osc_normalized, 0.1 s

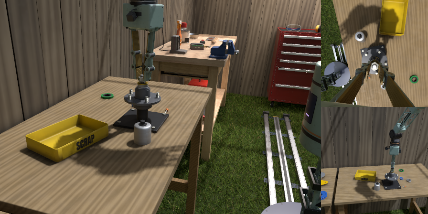R 769 258 192, 0 0 -100, 94 -34 0, 29. Base. Camera 423 1234 460, 25 -90 -36, -96 -28 3

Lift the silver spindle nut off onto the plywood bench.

[0.000, 0.000, 0.000, 0.000, 0.001, 0.008, 0.99, 0.000, 0.000, 0.000]
